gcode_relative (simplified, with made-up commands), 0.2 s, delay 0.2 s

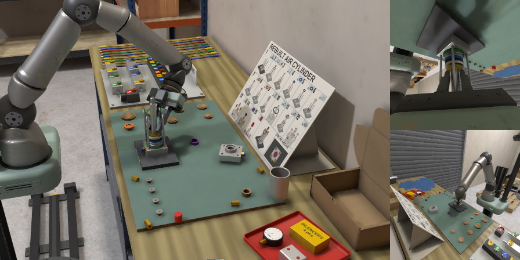R 450 -99 971, -51 -51 -69, 71 -71 0, 24. Base. Camera 242 -1351 1667, 23 84 -49, 96 -27 -1

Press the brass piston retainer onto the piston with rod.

G91 G1 X-0.1 Y-0.1 Z-5.3
